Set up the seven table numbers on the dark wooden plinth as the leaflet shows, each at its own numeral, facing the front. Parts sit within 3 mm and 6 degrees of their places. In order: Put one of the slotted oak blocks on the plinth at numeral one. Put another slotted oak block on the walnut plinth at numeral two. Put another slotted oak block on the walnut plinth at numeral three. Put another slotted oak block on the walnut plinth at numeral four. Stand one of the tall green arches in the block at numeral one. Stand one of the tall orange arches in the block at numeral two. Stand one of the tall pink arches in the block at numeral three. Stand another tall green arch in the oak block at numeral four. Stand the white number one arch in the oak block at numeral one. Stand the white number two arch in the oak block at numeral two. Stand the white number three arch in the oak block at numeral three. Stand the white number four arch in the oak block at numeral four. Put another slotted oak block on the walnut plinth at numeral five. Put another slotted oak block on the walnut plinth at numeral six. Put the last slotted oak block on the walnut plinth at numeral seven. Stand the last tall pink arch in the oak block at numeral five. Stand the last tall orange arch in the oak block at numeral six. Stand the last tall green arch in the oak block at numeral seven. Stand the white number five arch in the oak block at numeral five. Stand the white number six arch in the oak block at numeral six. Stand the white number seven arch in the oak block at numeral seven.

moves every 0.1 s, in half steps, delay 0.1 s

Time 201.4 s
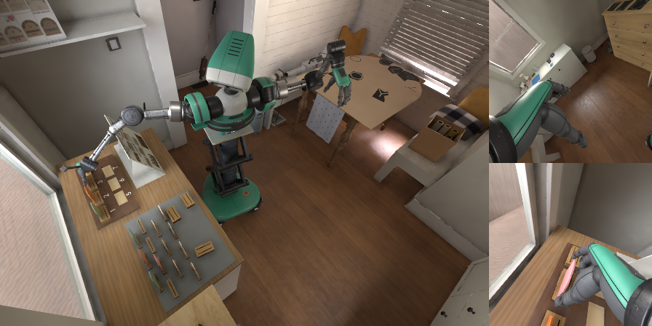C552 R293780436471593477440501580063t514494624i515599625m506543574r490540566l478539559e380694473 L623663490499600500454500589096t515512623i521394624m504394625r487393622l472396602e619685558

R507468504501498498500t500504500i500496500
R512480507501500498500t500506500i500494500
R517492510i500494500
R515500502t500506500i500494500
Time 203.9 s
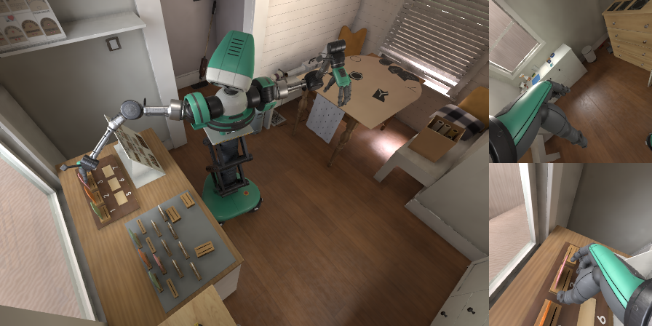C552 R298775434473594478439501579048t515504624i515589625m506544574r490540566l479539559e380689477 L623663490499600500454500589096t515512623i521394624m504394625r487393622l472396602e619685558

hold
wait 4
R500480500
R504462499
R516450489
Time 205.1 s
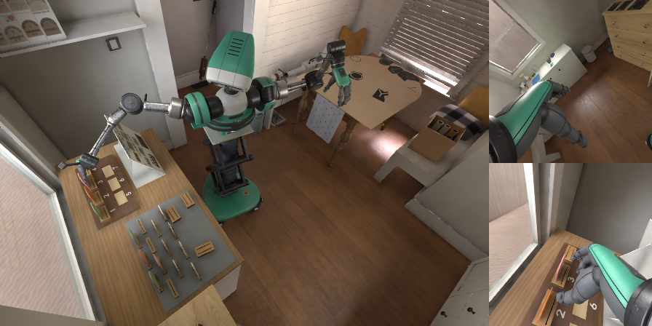C552 R307763426472594478439501579056t515499624i515596626m506544574r490540566l479539559e380683480 L623663490499600500454500589096t515512623i521394624m504394625r487393622l472396602e619685558

R582500428
R582502428
R582502428
R582504430
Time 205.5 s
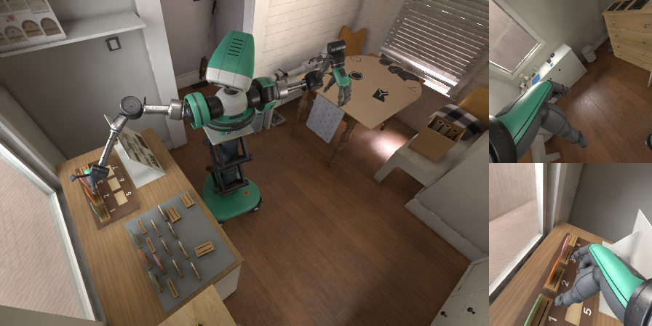C552 R325762410472594478439501580062t515494624i515599625m506544574r490540566l479539559e381684474 L623663490499600500454500589096t515512623i521394624m504394625r487393622l472396602e619685558

R582504430
R582504428
R580504428
R580506428
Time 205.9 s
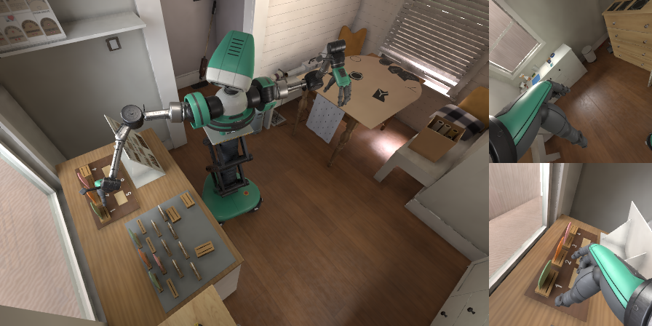C552 R343763394473594478439501580062t515494624i515599625m506544574r490540566l479539559e383690465 L623663490499600500454500589096t515512623i521394624m504394625r487393622l472396602e619685558

R582506428
R582508428
R580508430
R580510430
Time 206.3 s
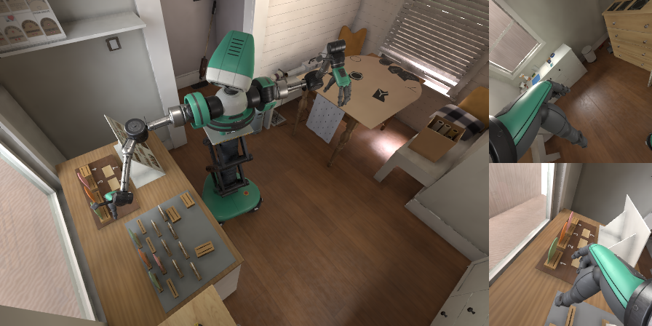C552 R361764379473594478439501580062t515494624i515599625m506544574r490540566l479539559e388700452 L623663490499600500454500589096t515512623i521394624m504394625r487393622l472396602e619685558

R582510428
R582514428e570538431
R577520433
R558534449
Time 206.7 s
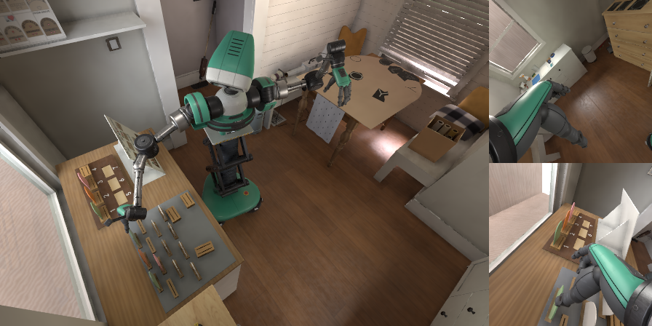C552 R378767363473594478440501580062t515494624i515599625m506544574r490540566l479539559e401711438 L623663490499600500454500589096t515512623i521394624m504394625r487393622l472396602e619685558

R537550469500498500500
R517546487
R503534497
R498518501
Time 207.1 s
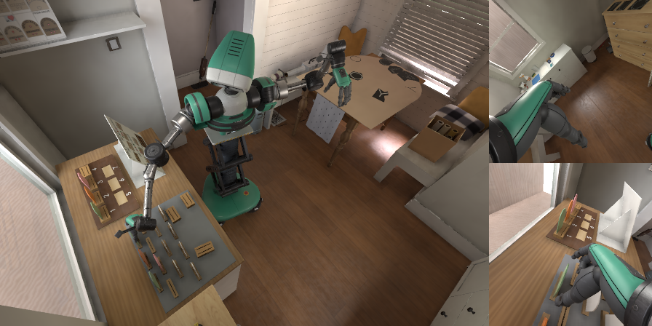C552 R386776357473594478439501579062t515494624i515599625m506544574r490540566l479539559e414716430 L623663490499600500454500589096t515512623i521394624m504394625r487393622l472396602e619685558

hold
hold
R500500500
hold
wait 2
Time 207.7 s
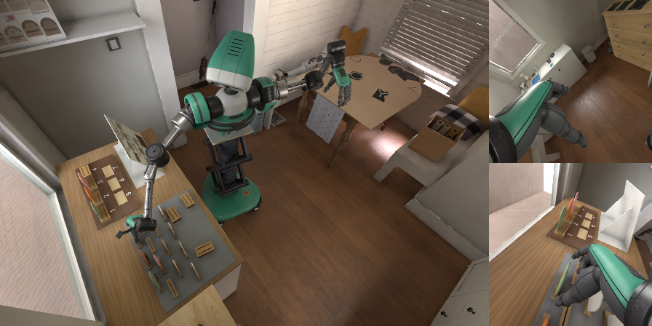C552 R385778357473594478439501579062t515494624i515599625m506544574r490540566l479539559e414717430 L623663490499600500454500589096t515512623i521394624m504394625r487393622l472396602e619685558

R496512499
R492526500500502500500
R494530500
R496526499
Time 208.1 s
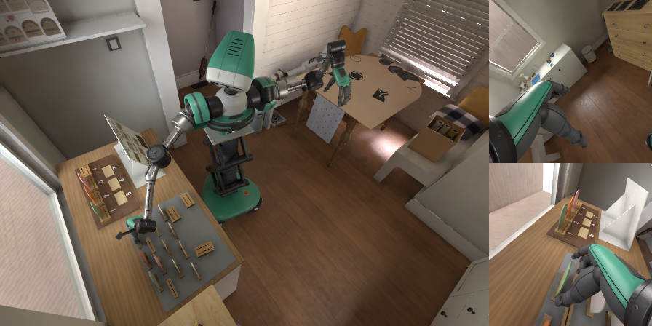C552 R384781357473594478439501579062t515494624i515599625m506544574r490540566l479539559e416718429 L623663490499600500454500589096t515512623i521394624m504394625r487393622l472396602e619685558

R498520501
R498512501
R500504500
hold
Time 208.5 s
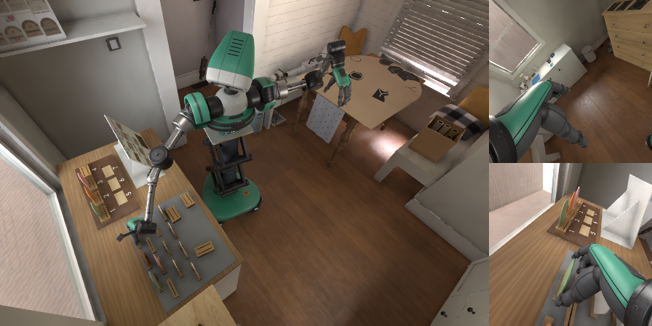C552 R384785357473594478439501580062t515494624i515599625m506544574r490540566l479539559e418720428 L623663490499600500454500589096t515512623i521394624m504394625r487393622l472396602e619685558

Rt500503500i500498500
Rt500509500i500492500
R500500500t500502500i500497500
Rt500506501i500495501m500500498r500500498l500501499
Rt500503500i500498500m500501500r500501500l500501500
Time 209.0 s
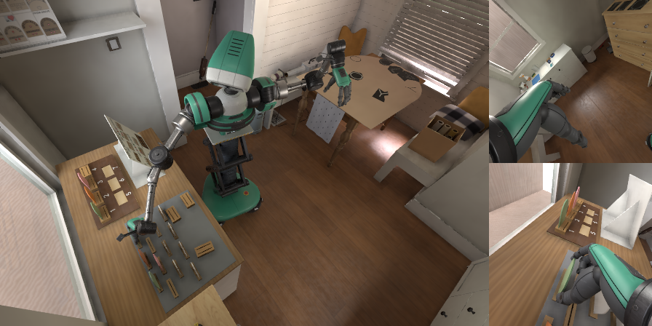C552 R384785357473594478439501580053t515501624i515593626m506544574r490540566l479539559e418720428 L623663490499600500454500589096t515512623i521394624m504394625r487393622l472396602e619685558

Rm500500501r500500501
Rm500500501r500500501l500500501
hold
Rt500504501i500497501m500500497r500500497l500500498
hold
Rt500506500i500494500m500500497r500500497l501500497
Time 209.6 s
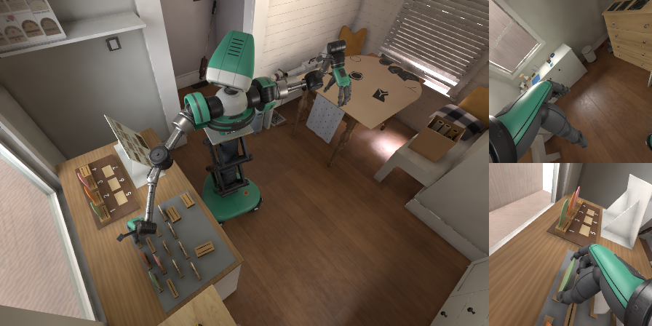C552 R384785357473594478439501580050t515503624i515592626m506544574r490540566l479539559e419720428 L623663490499600500454500589096t515512623i521394624m504394625r487393622l472396602e619685558

Rm500500497r500500497l501500498
Rm500500497r500500497l501500498
R500496500m500500497r500500497l500500498
R500482500m500500497r500501498l500501498
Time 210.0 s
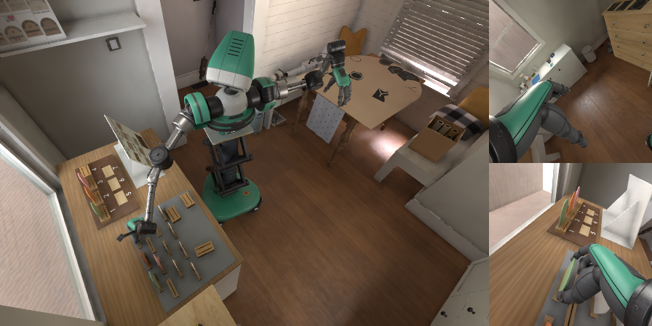C552 R384785357473594478439501580049t515504624i515591625m506544569r490540561l479540556e419720428 L623663490499600500454500589096t515512623i521394624m504394625r487393622l472396602e619685558

R498466501
R491454507
R479446514499498502500
R457440526501496502500
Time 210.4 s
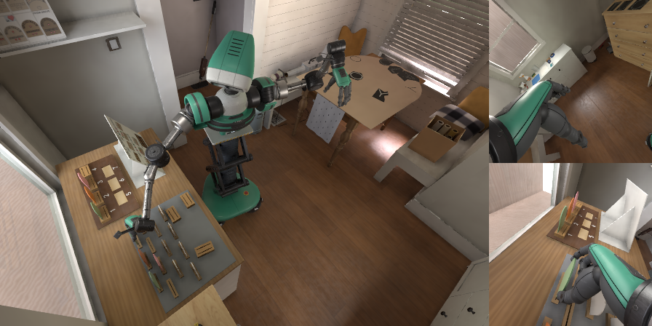C552 R383777357473594478439501579049t515504624i515591625m506544567r490541560l479541554e414718430 L623663490499600500454500589096t515512623i521394624m504394625r487393622l472396602e619685558

R439438535501496502500
R431436542501496504500
R431436542501494504500
R431438542501494504500
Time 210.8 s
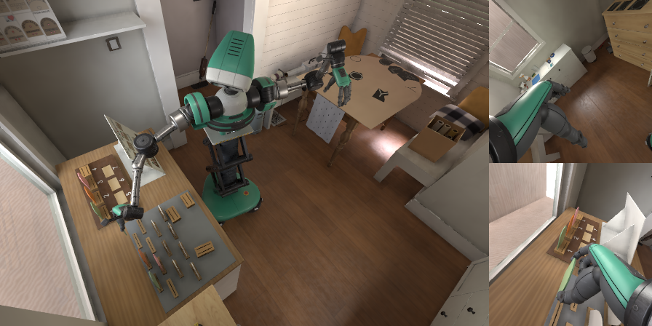C552 R369764365471593477436499577049t515504624i515591625m506544567r490541560l479541554e400711438 L623663490499600500454500589096t515512623i521394624m504394625r487393622l472396602e619685558

R431440542501496504500
R438444538501496504500
R446454531501496504500
R461466523
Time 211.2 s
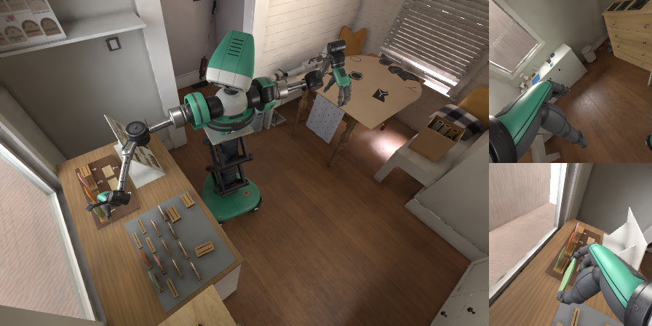C552 R355751374469592476433497575049t515504624i515591625m506544567r490541560l479541554e390702449 L623663490499600500454500589096t515512623i521394624m504394625r487393622l472396602e619685558

R475478515
R488488508501500502500
hold
hold
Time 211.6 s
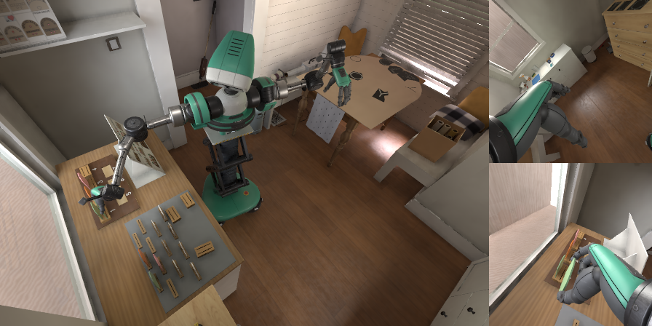C552 R350747377468592476433496574049t515504624i515591625m506544567r490541560l479541554e388698453 L623663490499600500454500589096t515512623i521394624m504394625r487393622l472396602e619685558

hold
hold
hold
R500500500
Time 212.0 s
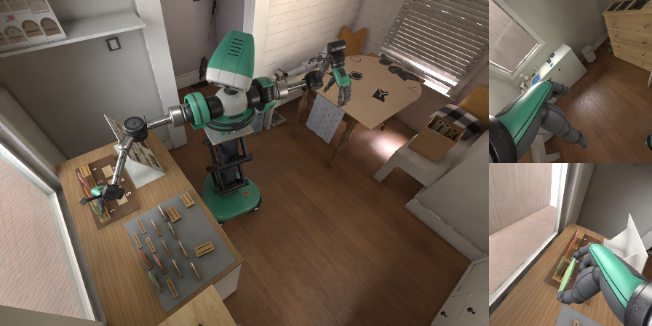C552 R350747377468592477433496574049t515504624i515591625m506544567r490541560l479541554e388698453 L623663490499600500454500589096t515512623i521394624m504394625r487393622l472396602e619685558

hold
hold
B496499497
B486497490
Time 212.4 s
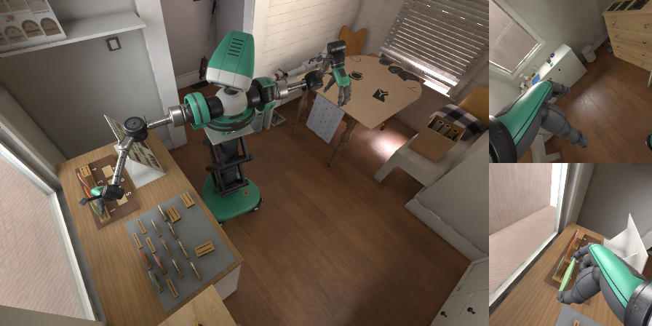C552 R350747377468592477433496574049t515504624i515591625m506544567r490541560l479541554e388699453 L623663490499600500454500589096t515512623i521394624m504394625r487393622l472396602e619685558

B472494481
R491498511 B460491473
B452489467
B449488465
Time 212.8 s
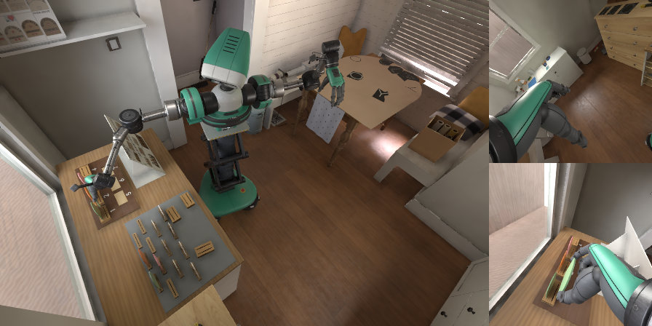C552 R333747397466592479438495579049t515504624i515591625m506544567r490541560l479541554e377699468 L613663492499600500460499592096t515512623i521394624m504394625r487393622l472396602e613685560

B451489466
B457491470
B468493478
B482496488
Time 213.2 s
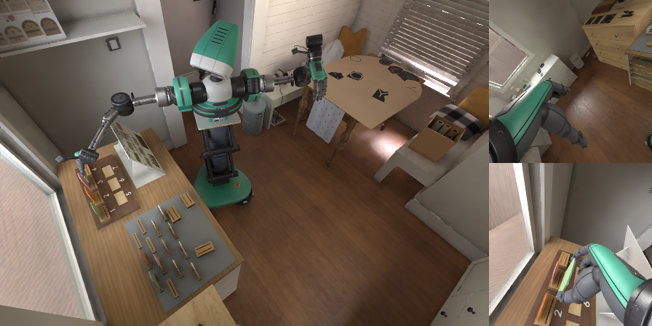C552 R307748431465592482446496584049t515504624i515591625m506544567r490541560l479541554e359698497 L595662499500600500469500595096t515512623i521394624m504394625r487393622l472396602e603685565

hold
hold
hold
hold
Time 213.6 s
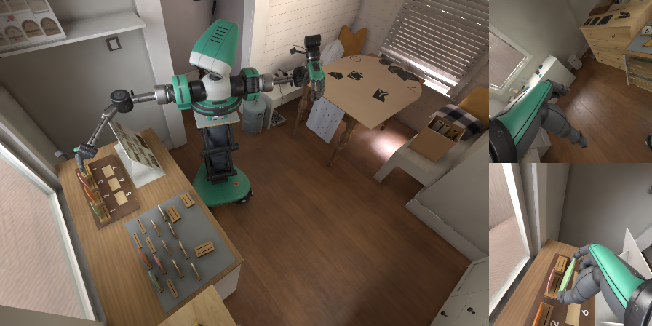C552 R305747435464592483447496585049t515504624i515591625m506544567r490541560l479541554e355698504 L594663498499600500470500595096t515512623i521394624m504394625r487393622l472396602e601685567

hold
hold
hold
hold
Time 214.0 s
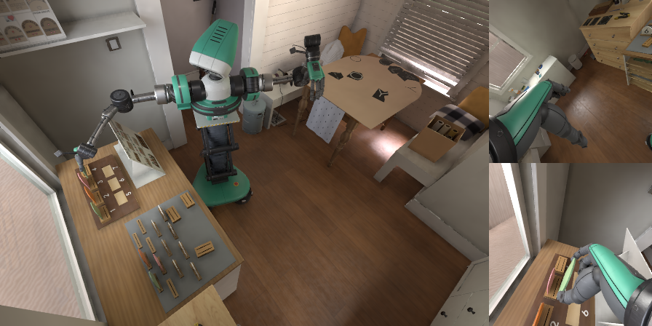C552 R305747436465592482447496585049t515504624i515591625m506544567r490541560l479541554e355698504 L593662499499600500470500595096t515512623i521394624m504394625r487393622l472396602e601685567

hold
hold
R486500513
R471500527501498502500
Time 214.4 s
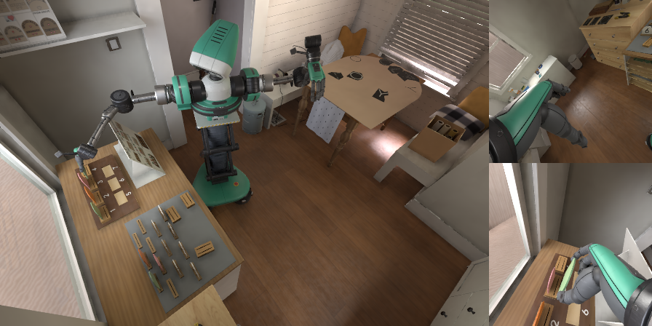C552 R305748435464592483447496585049t515504624i515591625m506544567r490541560l479541554e355698503 L594663498499600500470500595096t515512623i521394624m504394625r487393622l472396602e601685566

R454502542502496504500
R441506552502494504500
R431510559502494504500
R426514564502494504500
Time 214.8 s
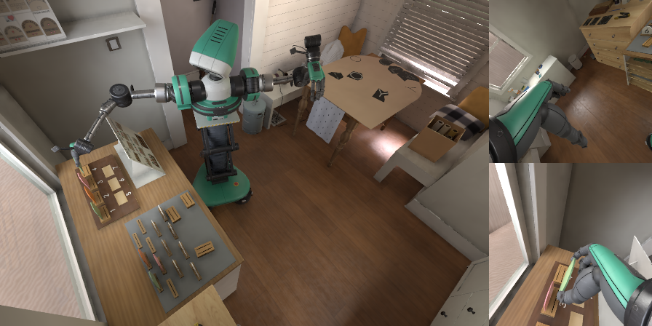C552 R294749445463591482444493583049t515504624i515591625m506544567r490541560l479541554e353694510 L594663499499600500470500595096t515512623i521394624m504394625r487393622l472396602e601685566

R426526564502494504500
R433538559500494504500
R452560543502496504500
R473580526501498502500
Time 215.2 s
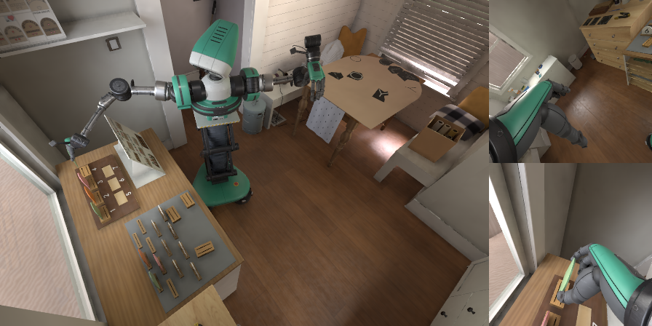C552 R280754457461590482441491581049t515504624i515591625m506544567r490541560l479541554e352690516 L594663499499600500470500595096t515512623i521394624m504394625r487393622l472396602e601685567

R489584510
R499574503
R503552501
R503532501
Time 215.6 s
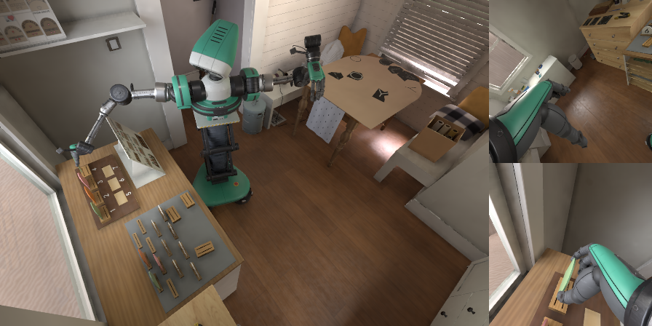C552 R276773460460590482441490580049t515504624i515591625m506544567r490541560l479541554e353694512 L594663499499600500470500595096t515512623i521394624m504394625r487393622l472396602e601685567

R503514501
R500504500
hold
hold
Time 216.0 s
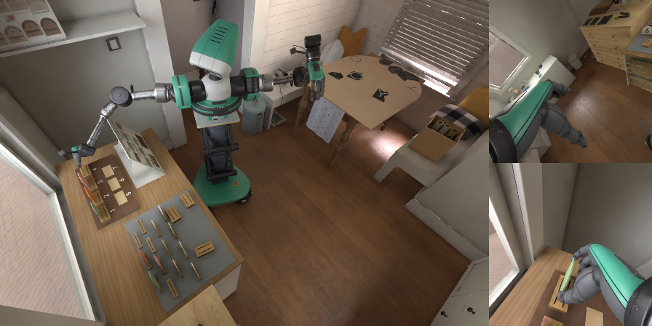C552 R276776460460590482441490580049t515504624i515591625m506544567r490541560l479541554e353696510 L594663499499600500470500595096t515512623i521394624m504394625r487393622l472396602e601685566

hold
hold
hold
R501502502
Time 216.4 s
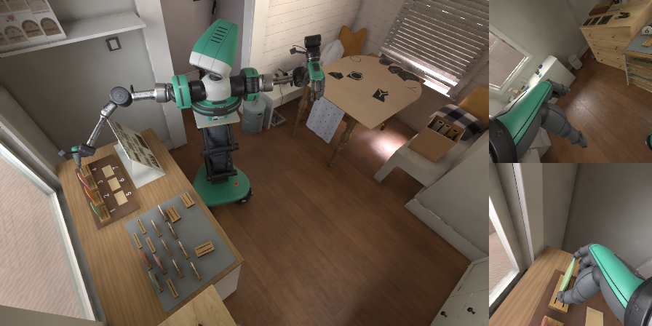C552 R276776460460590482441490580049t515504624i515591625m506544567r490541560l479541554e353697510 L594663499499600500470500595096t515512623i521394624m504394625r487393622l472396602e601685566

R501504502
R499504503
R499504503
R501506502
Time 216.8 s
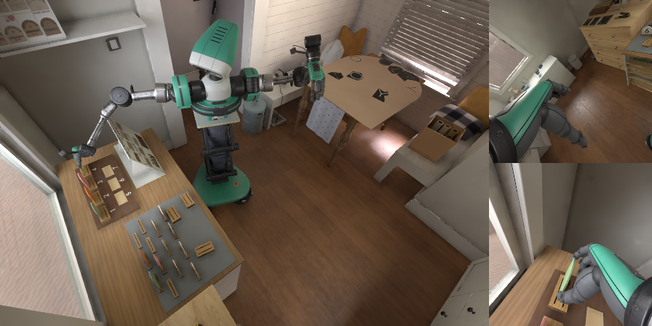C552 R276777461460590482441490580049t515504624i515591625m506544567r490541560l479541554e353697510 L594663499499600500470500595096t515512623i521394624m504394625r487393622l472396602e601685566

R500506500
R502506499
R503506496
R504506494
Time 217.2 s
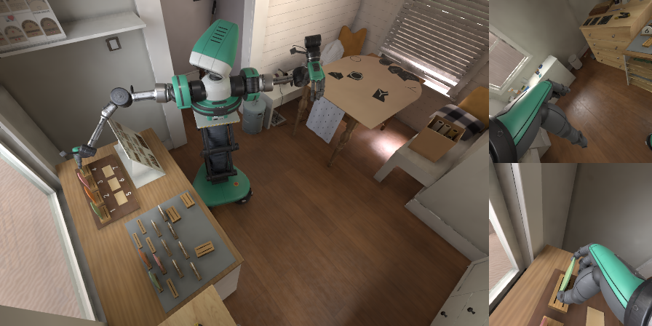C552 R276778461460590482441490580049t515504624i515591625m506544567r490541560l479541554e353697509 L594663499499600500470500595096t515512623i521394624m504394625r487393622l472396602e601685566

R505504491
R503502492
R503500492
R504498494499500498500
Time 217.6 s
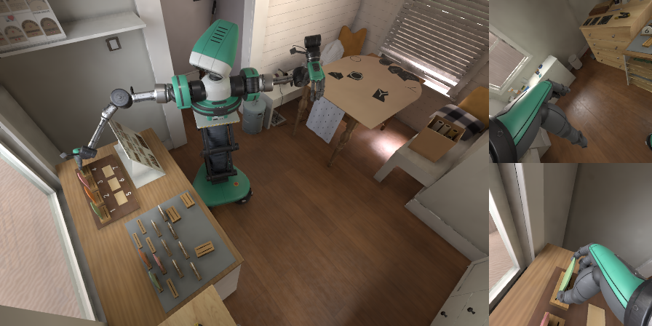C552 R277779459460590482441490580049t515504624i515591625m506544567r490541560l479541554e354698508 L594663499499600500470500595096t515512623i521394624m504394625r487393622l472396602e601685566

R502498495498500496500
R495500498497500493500
R490502502497500488500
R488502503498500486500
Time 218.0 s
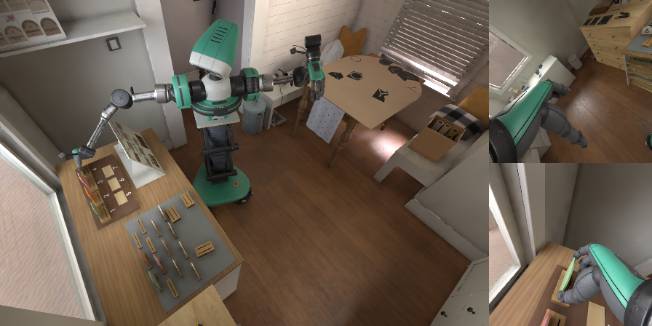C552 R277779458464591480440494580049t515504624i515591625m506544567r490541560l479541554e354699508 L594663499499600500470500595096t515512623i521394624m504394625r487393622l472396602e601685566

R488504503498500486500
R490502502498500490500
R495500503
hold
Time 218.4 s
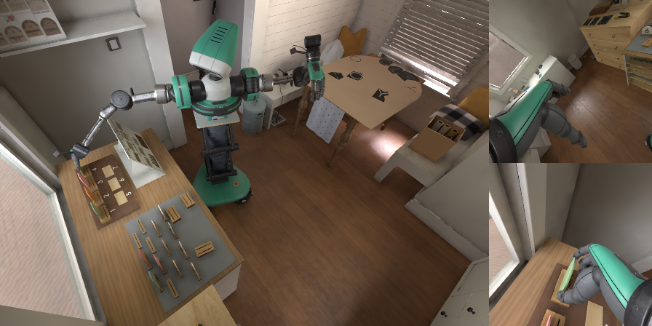C552 R275780459472594479440500580049t515504624i515591625m506544567r490541560l479541554e354700507 L594663499499600500470500595096t515512623i521394624m504394625r487393622l472396602e601685566

hold
R500504500501500497500
R500508500
R499510498
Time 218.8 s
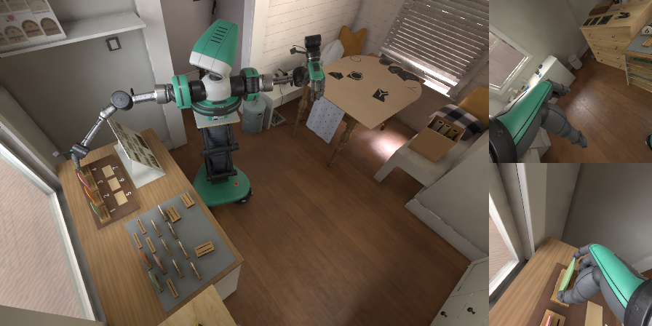C552 R275781459473594479440501580049t515504624i515591625m506544567r490541560l479541554e354700507 L594663499499600500470500595096t515512623i521394624m504394625r487393622l472396602e601685566

R500508500
hold
R500502500
hold
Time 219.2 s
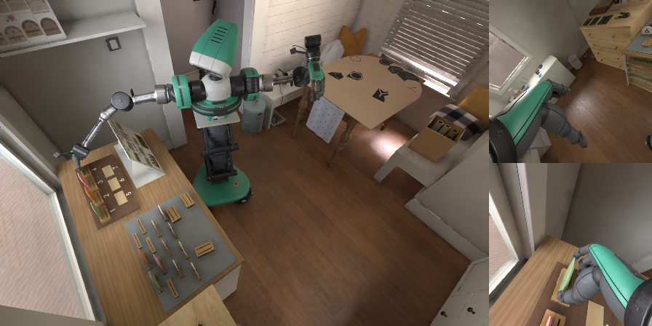C552 R275782459473594479440501580049t515504624i515591625m506544567r490541560l479541554e354701506 L594663499499600500470500595096t515512623i521394624m504394625r487393622l472396602e601685566

Rt500503501i501496501r500501499
Rt500501500i500499500r500500499
Rt500499500i500501500r500499500
Rt500499500r500500501
Rt500498500i500502500
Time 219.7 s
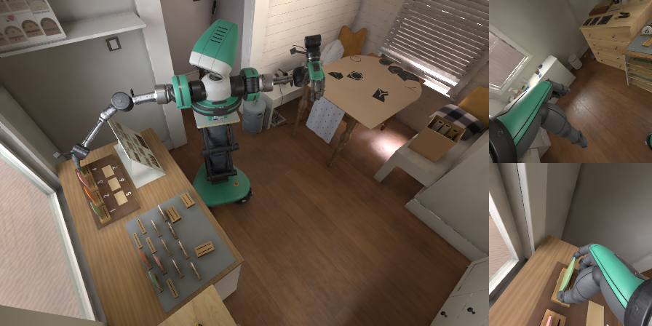C552 R275782459473594479440501580050t515503624i515593625m506544567r490541560l479541554e354701506 L594663499499600500470500595096t515512623i521394624m504394625r487393622l472396602e601685566

Rt500497500i500502500
Rt500493500i500505500m500500501r500500501l500500501
Rt500492500i500505500m500500504r500500502l500499502
Rm500500506r499500503l500499504
Rt500498500r499500503l500499504
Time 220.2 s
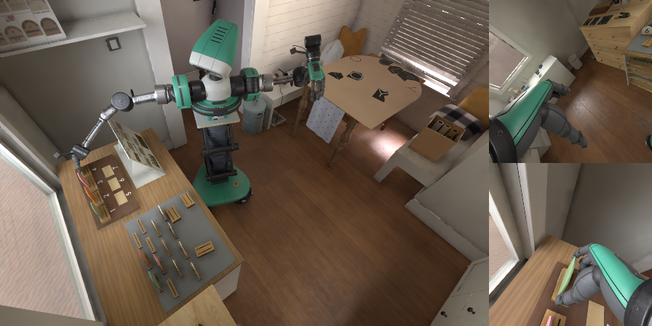C552 R275782458473594479440501580060t515496624i515598625m506544568r491541561l479540555e354701506 L594663499499600500470500595096t515512623i521394624m504394625r487393622l472396602e601685566

Rm500500504
Rr500500502
Rl501500501
hold
Rr500499501
R500496500
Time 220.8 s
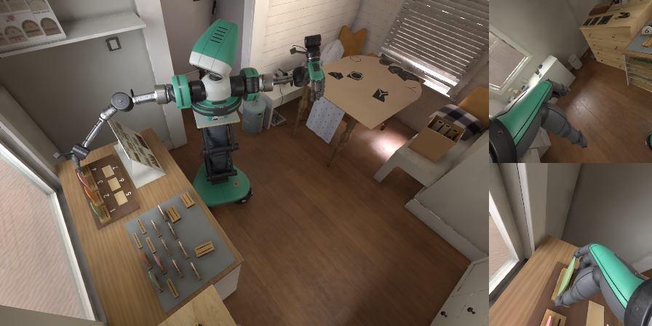C552 R275782458473594479440501580062t515494624i515599625m506544574r490541565l479539559e354701506 L594663499499600500470500595096t515512623i521394624m504394625r487393622l472396602e601685566

R500482500
R500464500
R502446499
R508434494500498500500
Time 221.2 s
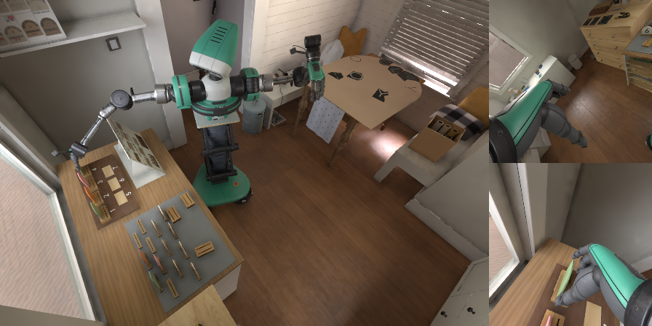C552 R275777458473594479440501580062t515494624i515599625m506544574r490540566l479539559e354699507 L594663499499600500470500595096t515512623i521394624m504394625r487393622l472396602e601685566

R529428482500494500500
R551426467500492500500
R564428457500492500500e496482524
R568432452500492500500
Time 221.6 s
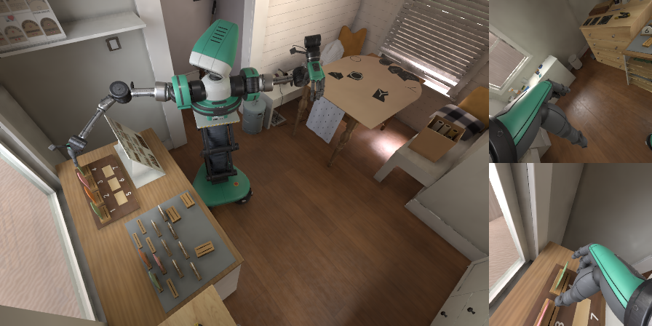C552 R282761454474594478437501577062t515494624i515599625m506544574r490540566l479539559e353692514 L594663499499600500470500595096t515512623i521394624m504394625r487393622l472396602e601685566

R568434452498490501500
R569436454500490500500
R571438453500490500500
R571440453499490498500
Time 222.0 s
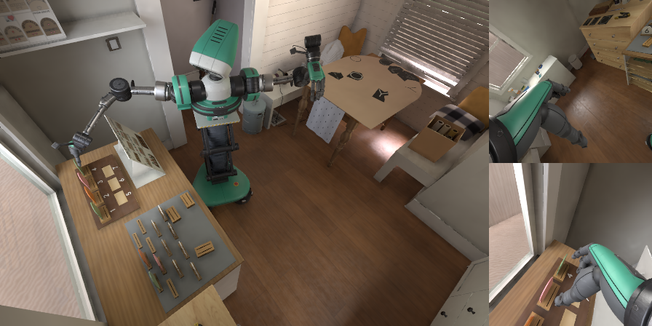C552 R297747443475594476432500573062t515494624i515599625m506544574r490540566l479539559e352690517 L594663499499600500470500595096t515512623i521394624m504394625r487393622l472396602e601685566

R565444456499492498500
R556452460500494500500
R542466471500494500500
R526478481
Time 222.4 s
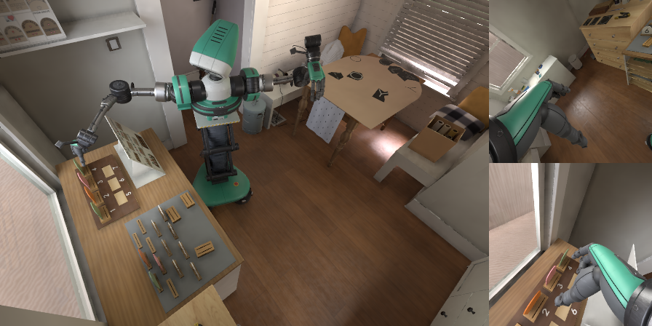C552 R311735435476594474428501569062t515494624i515599625m506544574r490540566l479539559e353691513 L594663499499600500470500595096t515512623i521394624m504394625r487393622l472396602e601685566

R514490491
hold
hold
hold
B502503498
